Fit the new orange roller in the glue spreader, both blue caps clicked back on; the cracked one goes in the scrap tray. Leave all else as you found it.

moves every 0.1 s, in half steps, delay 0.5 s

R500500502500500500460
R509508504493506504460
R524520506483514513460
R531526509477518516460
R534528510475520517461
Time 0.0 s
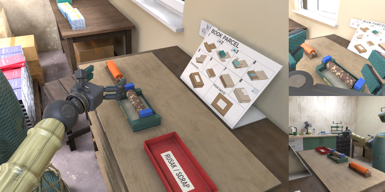C537 R471605412538507592591515461112e413617245

R535528508474522519500
R537528507474522519500
R535526508473522517500
R535526508473522517500
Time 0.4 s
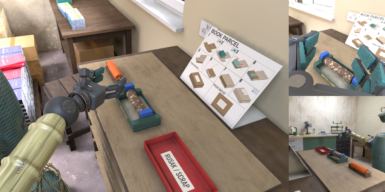C537 R475609413545519587586517452068e416611248

R533528508473520517500
R533528508473520517500
R535528508474522519500
R535526508476522519500e526428570
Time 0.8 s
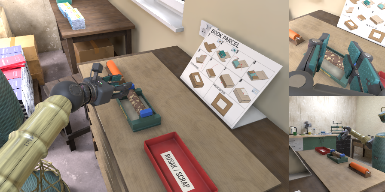C537 R483615415553541574575517436040e420595256

R535528508475522517500e529434571
R534528506473520517500e528436575
R533526508473520517500
R531526509475520517500
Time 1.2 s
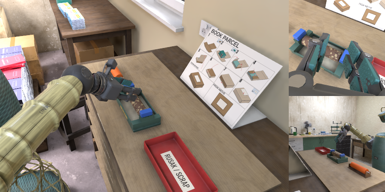C537 R491621416556561556562513423040e425578268

R526522506483514513500
R519516503491508506500
R511508501
R503502503500500498500
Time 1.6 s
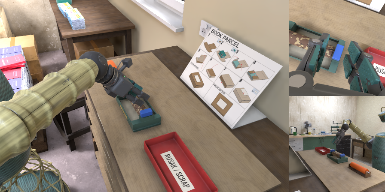C537 R498627417554577534548505413040e431564284

R500500502
hold
hold
R500512500
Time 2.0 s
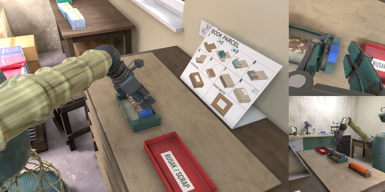C537 R503631418551582524542500409040e434559293

R500532502
R500544502e516512504
R500542500e515514502
R500530500e511510501
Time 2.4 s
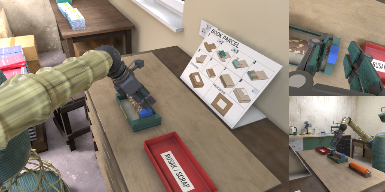C537 R503631418552582524542500409040e434559293

R500522500
R500514502
hold
hold
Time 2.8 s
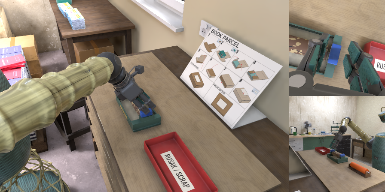C537 R503639419552582524542500409040e437561294

hold
hold
R500500500500500500474
hold
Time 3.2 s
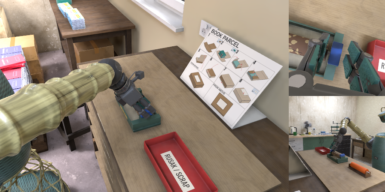C537 R503642419552582524542500409040e438562294

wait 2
R498498500
R498488499
R496478499500500500490
R496468499
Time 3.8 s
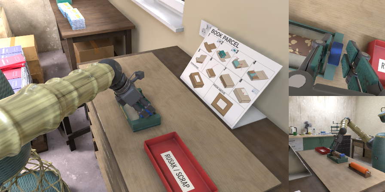C537 R503642418552582524542500409021e438562294

R498474500
R500486502
hold
hold
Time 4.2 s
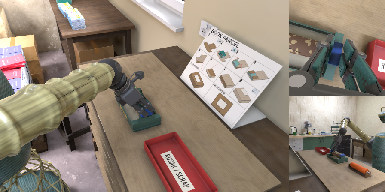C537 R503640418552582524542500409021e437561294

hold
R528498513e517502516
R558496526e532502535
R579500535e540500550
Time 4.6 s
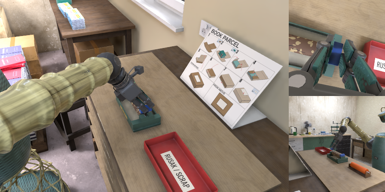C537 R503637418552582524542500409021e435560293

R584502538500502500500e543502555
R582518537e547508554
R572540533e546516550
R547560521e538520534
R519568510e528520520
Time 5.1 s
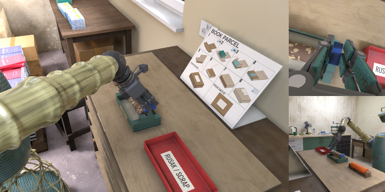C537 R511637422552582524542500409021e441560300

R502558501e519514510
R498544500e514512505
R498528500
R498520500
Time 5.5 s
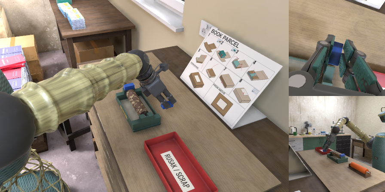C537 R527642429551583523541500409021e450563310

R500508500
hold
R500502500
hold
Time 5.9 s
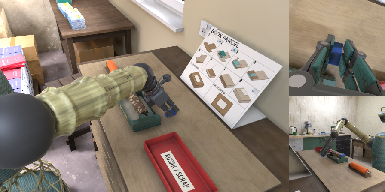C537 R528654430552582524541500409021e454566312

R500502500500500500519
hold
hold
hold
R498494500
